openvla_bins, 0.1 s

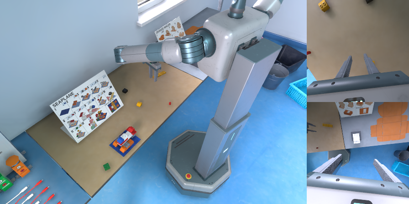R 509 -673 1450, 0 67 74, 81 -44 40, 128. L -1 -190 1656, 0 68 74, -63 -57 52, 47. Base. Camera 1168, 0 -67 -74

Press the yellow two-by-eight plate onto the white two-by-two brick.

128 128 128 128 128 128 255 134 117 143 128 128 128 94 128 128 128
